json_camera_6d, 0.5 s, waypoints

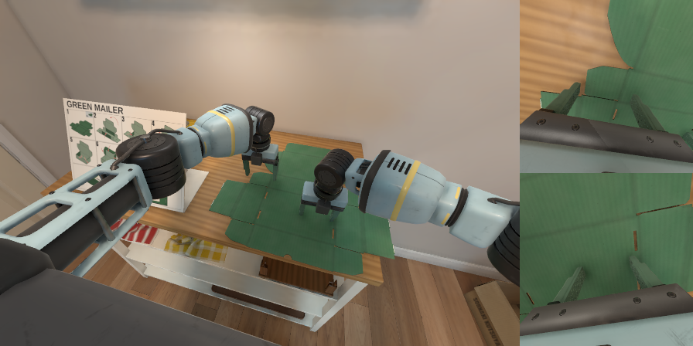R 173 125 615, 2 65 76, 97 17 -17, 80. L 4 4 713, 4 73 68, 95 17 -24, 90. Base. Head 15 44. Camera 533, 0 -72 -69
{"right": {"position": [0.173, 0.125, 0.615], "rotation": [0.243, -0.743, 0.623, 0.970, 0.171, -0.174], "gripper": 0.080}, "left": {"position": [0.004, 0.004, 0.713], "rotation": [0.294, -0.659, 0.693, 0.955, 0.170, -0.244], "gripper": 0.090}, "base": [0.000, 0.000, 0.000], "head": [0.262, 0.769]}

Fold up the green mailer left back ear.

{"right": {"position": [0.174, 0.135, 0.624], "rotation": [0.251, -0.739, 0.626, 0.968, 0.186, -0.168], "gripper": 0.080}, "left": {"position": [0.006, 0.019, 0.730], "rotation": [0.294, -0.661, 0.690, 0.955, 0.171, -0.243], "gripper": 0.090}, "base": [0.000, 0.000, 0.000], "head": [0.262, 0.769]}
